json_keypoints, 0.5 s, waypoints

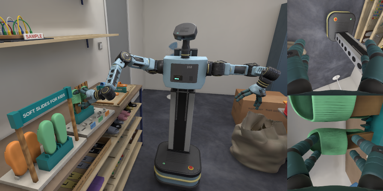R 511 -633 185, -7 -96 -26, 6 25 -97, 64, tips 19 -40 131, 19 40 131, -19 40 131, -19 -40 131. L 242 413 138, -13 -37 -92, 6 -93 36, 112, tips 19 66 131, 19 -66 131, -19 -66 131, -19 66 131. Base. Camera 1381 16 594, -90 -23 -37, -24 97 -2
{"right": {"points": [519.2, -517.3, 216.2, 508.0, -643.6, 225.7, 513.2, -622.4, 145.0], "thumb": [18.6, -40.0, 131.0], "index": [18.6, 39.8, 130.7], "middle": [-18.6, 40.0, 130.9], "ring": [-18.6, -39.9, 130.9]}, "left": {"points": [258.7, 457.0, 248.1, 246.7, 351.8, 161.4, 238.2, 474.4, 113.9], "thumb": [18.6, 66.1, 131.0], "index": [18.6, -66.1, 131.0], "middle": [-18.6, -66.1, 131.0], "ring": [-18.6, 66.1, 131.0]}, "base": [0.0, 0.0, 0.000]}

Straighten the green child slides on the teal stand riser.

{"right": {"points": [523.3, -475.0, 219.2, 512.0, -601.8, 230.8, 517.4, -579.6, 146.0], "thumb": [18.6, -41.7, 131.0], "index": [18.6, 42.4, 130.7], "middle": [-18.6, 41.8, 130.9], "ring": [-18.6, -41.8, 130.9]}, "left": {"points": [258.6, 457.1, 248.1, 246.8, 351.8, 161.4, 238.3, 474.3, 113.8]}, "base": [0.0, -0.1, 0.000]}
